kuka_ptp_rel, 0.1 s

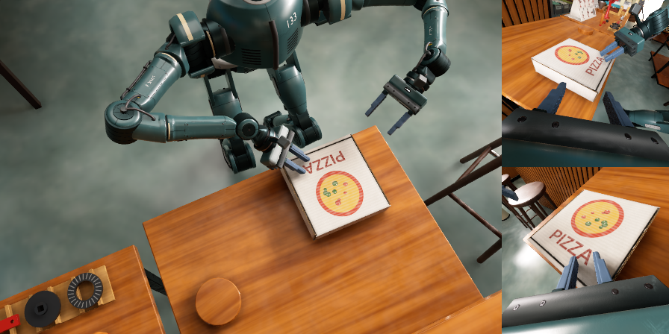R joints 113 48 -117 129 -128 33 60, 456 -51 72, 54 58 -61, 73 -69 -1, 29. L joints 49 75 -43 116 -55 50 -47, 443 189 118, 30 -85 -44, -94 -33 -1, 70. Torso joints 248. Base. Camera 841 -332 1189, -36 12 -92, 39 92 -3

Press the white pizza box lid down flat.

; hold
